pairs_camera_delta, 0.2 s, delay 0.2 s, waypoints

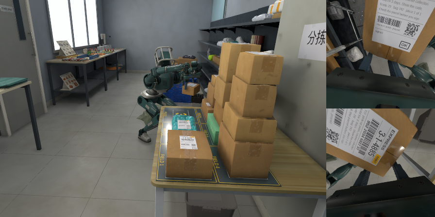R 204 -204 2061, -7 94 32, 28 33 -90, 60. L 343 -250 2191, 14 94 30, -88 -2 48, 44. Base. Camera 1307, 3 -94 -34

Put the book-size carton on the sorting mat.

R: position x=+6 y=-7 z=+9 rotation rx=+0.4 ry=-2.0 rz=-1.4 grip=-6 | L: position x=-6 y=+1 z=-7 rotation rx=-0.9 ry=-1.3 rz=-0.2 | base forward=-35 left=-95 turn_left=+9.6
